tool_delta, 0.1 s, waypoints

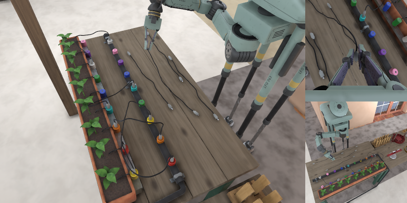R -23 709 947, -20 78 -59, -98 -19 8, 11. Base. Camera 841, 0 78 63, 100 0 0

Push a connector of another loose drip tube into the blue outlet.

R516508514501514502489 B500499500
